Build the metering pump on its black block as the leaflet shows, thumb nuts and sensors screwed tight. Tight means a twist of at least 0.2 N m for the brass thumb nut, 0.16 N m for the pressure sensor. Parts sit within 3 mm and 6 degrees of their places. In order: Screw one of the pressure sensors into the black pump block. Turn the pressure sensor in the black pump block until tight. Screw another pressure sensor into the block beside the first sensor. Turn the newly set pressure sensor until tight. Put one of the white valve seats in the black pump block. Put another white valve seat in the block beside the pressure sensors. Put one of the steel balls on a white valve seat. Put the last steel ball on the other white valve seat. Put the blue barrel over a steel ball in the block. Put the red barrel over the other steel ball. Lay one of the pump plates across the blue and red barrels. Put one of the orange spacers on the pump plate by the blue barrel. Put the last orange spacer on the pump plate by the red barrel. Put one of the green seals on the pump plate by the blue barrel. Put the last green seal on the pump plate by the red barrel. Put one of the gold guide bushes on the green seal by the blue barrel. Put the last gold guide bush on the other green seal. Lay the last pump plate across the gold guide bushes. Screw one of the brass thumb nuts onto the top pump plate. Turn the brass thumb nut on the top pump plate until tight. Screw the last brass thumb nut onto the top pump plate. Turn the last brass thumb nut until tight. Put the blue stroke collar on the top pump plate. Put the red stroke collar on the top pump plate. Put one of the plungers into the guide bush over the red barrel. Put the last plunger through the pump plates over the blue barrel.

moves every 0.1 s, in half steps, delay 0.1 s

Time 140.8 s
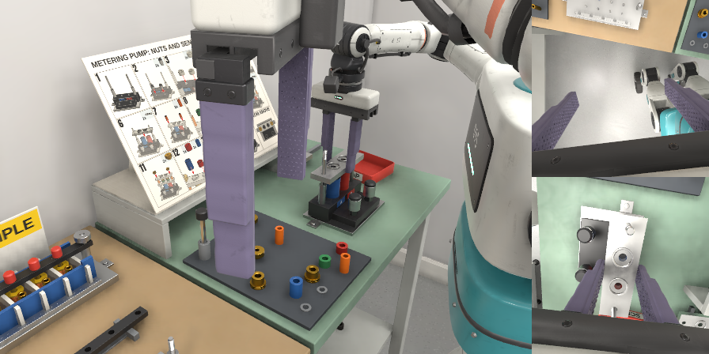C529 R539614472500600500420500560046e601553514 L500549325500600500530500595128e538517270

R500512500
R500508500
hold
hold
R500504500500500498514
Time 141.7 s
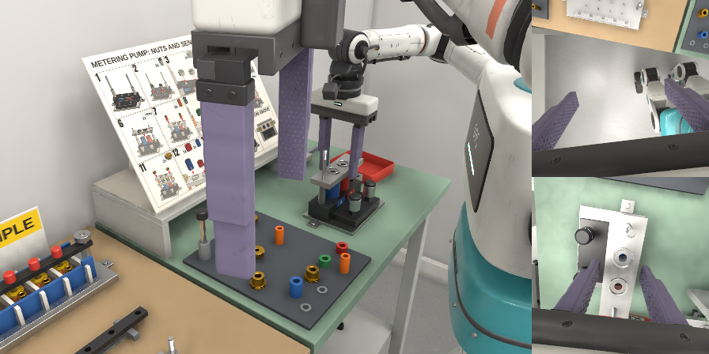C529 R539616472500600500420500560060e601554514 L500549325500600500530500595128e538517270

hold
R500500500
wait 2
R500484500
R496468501
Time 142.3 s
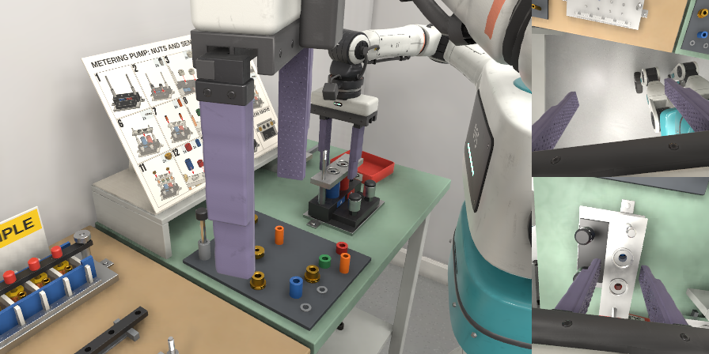C529 R539616472500600500420500559058e601554514 L500549325500600500530500595128e538517270

R474466505
R449472508500500500474
R422482507e438478483
R405494504
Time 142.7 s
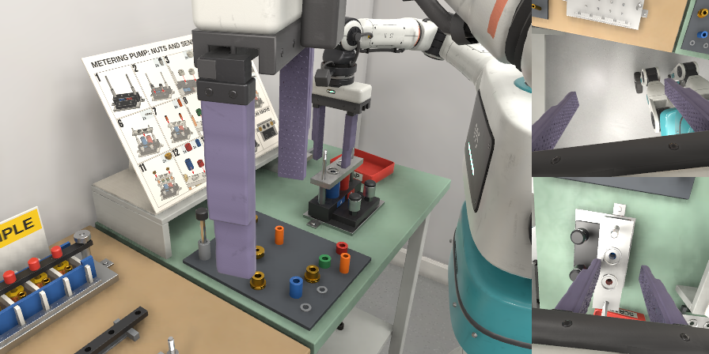C529 R531609473500600500420500560058e592550512 L500549325500600500530500595128e538517270

R399502493
R402508476
R416514453
R436520429
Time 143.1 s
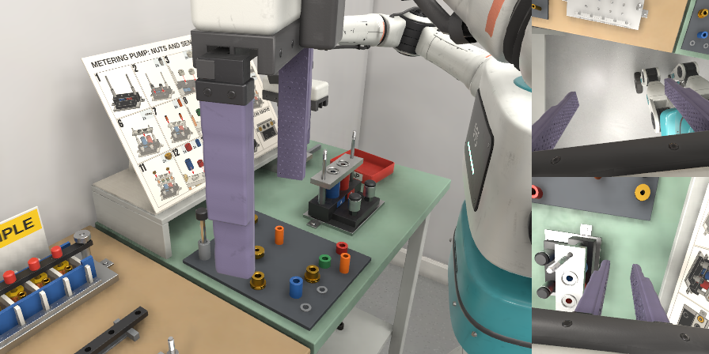C529 R512609472501600500420501560032e577548507 L500549325500600500530500595128e538517270

R463524411e439496459
R488524405
R507524407
R517524415
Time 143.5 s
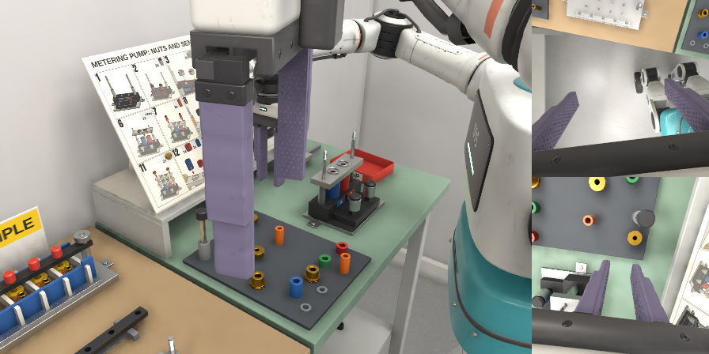C529 R502614451500600500420500560032e561548496 L500549325500600500530500595128e538517270

R520524431
R516524446
R512522465
R508518480
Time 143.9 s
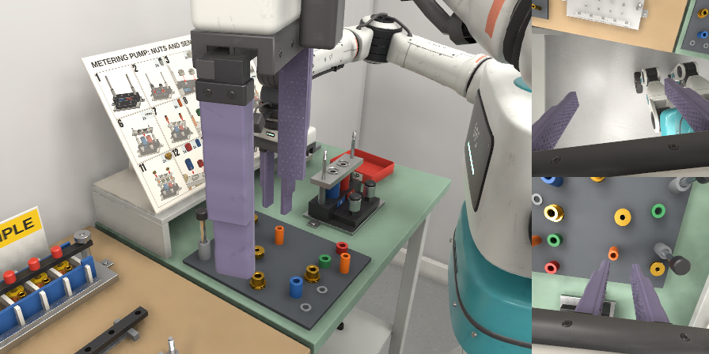C529 R506620437500600500420500559032e556550492 L500549325500600500530500595128e538517270

R503510493
hold
R500500500
hold
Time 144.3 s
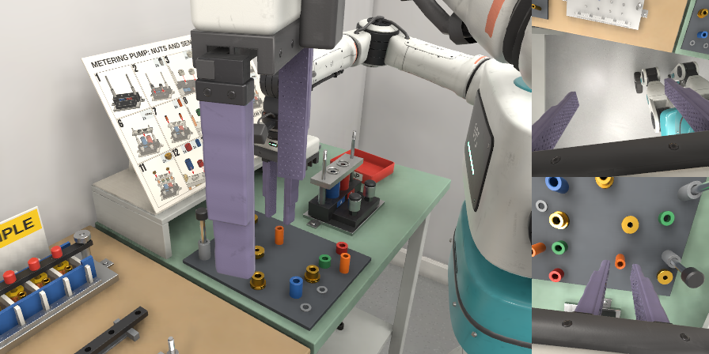C529 R507622435500600500420500560032e556550492 L500549325500600500530500595128e538517270

R500502500
R500514500
R500528500
R500534500
R500532500
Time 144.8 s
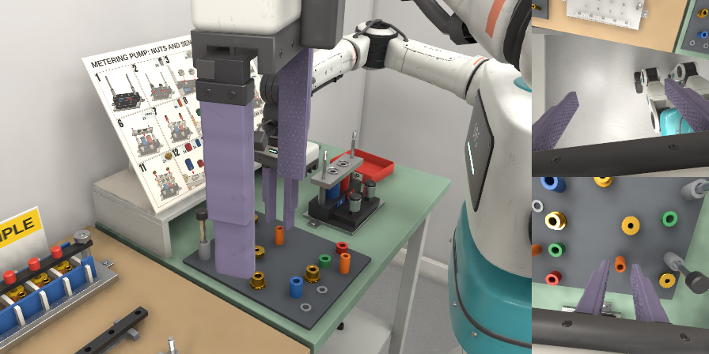C529 R507627435500600500420500560032e555553492 L500549325500600500530500595128e538517270

R500526500
R502522500
R500516500
R500510500
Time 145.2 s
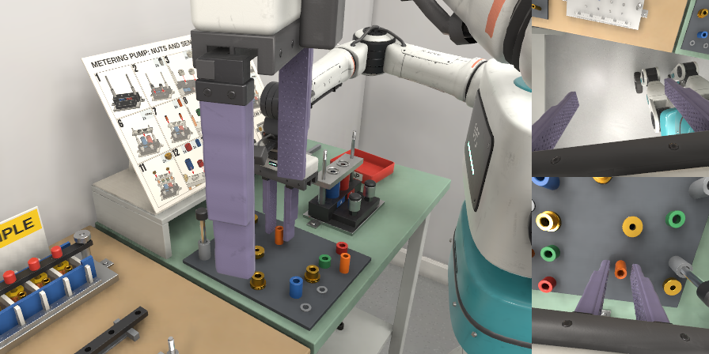C529 R507632435500600500420500560032e555555492 L500549325500600500530500595128e538517270

R500506500
hold
hold
R500500500500500500469
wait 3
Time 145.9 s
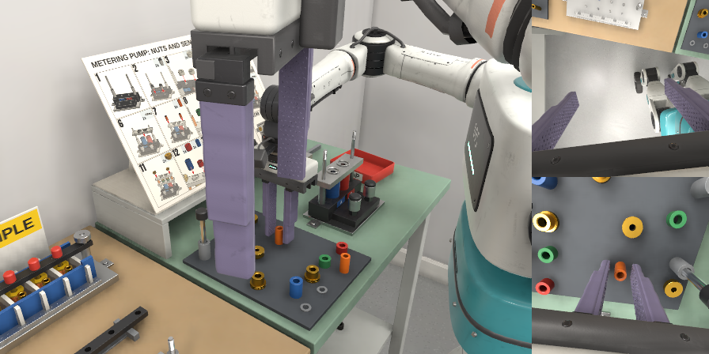C529 R506632435500600500420500560032e555556492 L500549325500600500530500595128e538517270

hold
hold
hold
hold
R500484500
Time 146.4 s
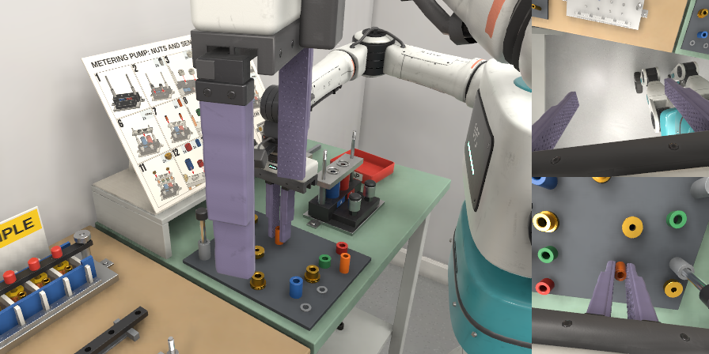C529 R506632435500600500420500560016e555556492 L500549325500600500530500595128e538517270

R502468502
R505452505e509470504
R508438511
R516424517
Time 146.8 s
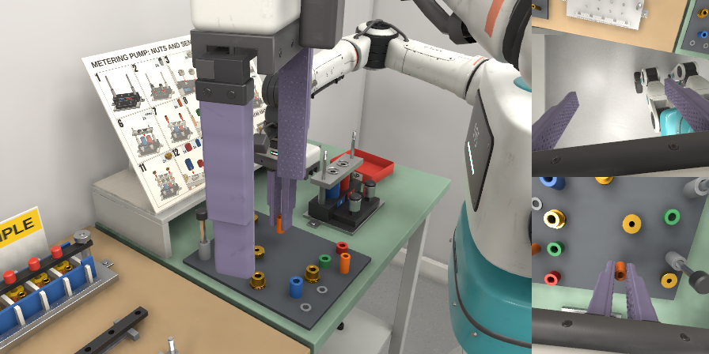C529 R508622436499600500420500559016e557550493 L500549325500600500530500595128e538517270

R523418524
R528418531
R534422538
R539428544
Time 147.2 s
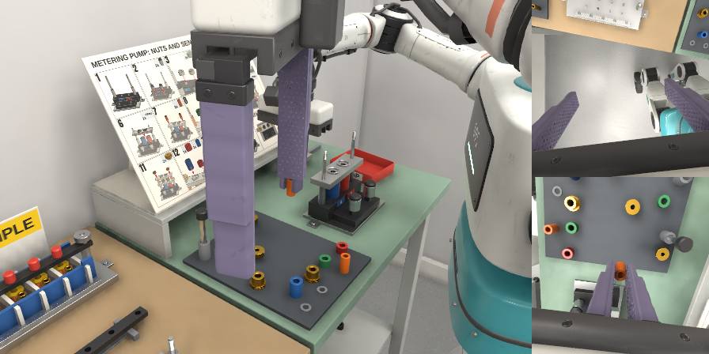C529 R513606442499600500420499560016e563545497 L500549325500600500530500595128e538517270

R543434547
R544442549
R543452547
R538466542e546490520
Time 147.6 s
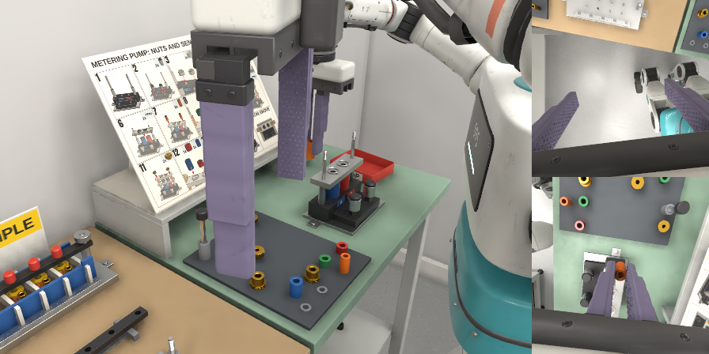C529 R524591453499600500420500559016e577540505 L500549325500600500530500595128e538517270

R533482536
R523496526
R513508514
R505508505
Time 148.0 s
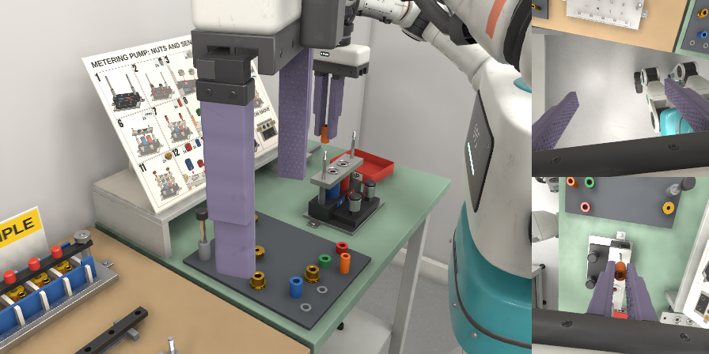C529 R529589459499600500420500559016e583540507 L500549325500600500530500595128e538517270

hold
hold
R498506500
R498512502
R500514502
